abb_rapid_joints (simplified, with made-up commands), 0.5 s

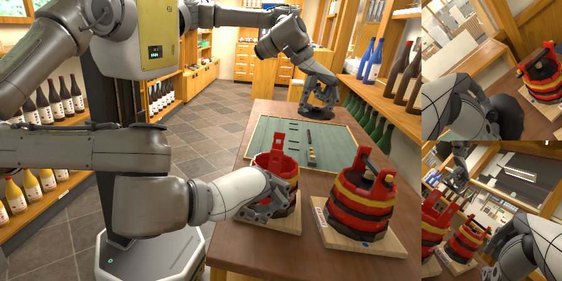R joints 3 60 -6 104 120 -34 -61, 603 -371 969, 46 47 -75, 53 53 66, 21, tips 16 32 134, 26 69 136, 7 69 136, -11 43 71. L joints 82 40 -85 115 47 -85 105, 642 21 1052, 0 -1 -100, -99 -13 0, 9, tips 17 -34 122, 19 -70 123, 7 -48 68, -11 -46 60. Torso joints 797. Base. Camera 642 -735 1267, -36 83 -43, 91 42 4
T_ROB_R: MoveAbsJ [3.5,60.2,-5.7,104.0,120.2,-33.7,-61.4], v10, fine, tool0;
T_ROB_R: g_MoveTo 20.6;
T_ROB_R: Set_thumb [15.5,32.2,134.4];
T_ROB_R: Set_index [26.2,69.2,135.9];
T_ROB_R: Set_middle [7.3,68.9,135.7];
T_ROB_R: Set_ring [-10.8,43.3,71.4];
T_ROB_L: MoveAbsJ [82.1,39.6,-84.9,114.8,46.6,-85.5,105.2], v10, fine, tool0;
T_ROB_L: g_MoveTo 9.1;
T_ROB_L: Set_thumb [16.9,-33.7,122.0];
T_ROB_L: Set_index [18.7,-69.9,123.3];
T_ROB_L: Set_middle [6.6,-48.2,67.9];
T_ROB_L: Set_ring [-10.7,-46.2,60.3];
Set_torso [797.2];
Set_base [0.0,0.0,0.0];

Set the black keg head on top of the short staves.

T_ROB_R: MoveAbsJ [3.5,59.8,-5.8,103.7,120.2,-33.9,-61.9], v10, fine, tool0;
T_ROB_R: g_MoveTo 20.7;
T_ROB_R: Set_thumb [15.4,32.3,134.4];
T_ROB_R: Set_index [26.2,69.3,135.9];
T_ROB_R: Set_ring [-10.8,43.3,71.5];
T_ROB_L: MoveAbsJ [84.3,27.2,-85.1,113.2,47.7,-92.8,112.8], v300, fine, tool0;
T_ROB_L: g_MoveTo 0.0;
T_ROB_L: Set_thumb [16.8,-42.2,119.9];
T_ROB_L: Set_index [19.5,-61.5,120.2];
T_ROB_L: Set_middle [6.6,-48.0,68.1];
T_ROB_L: Set_ring [-10.7,-45.7,60.8];
Set_torso [801.3];
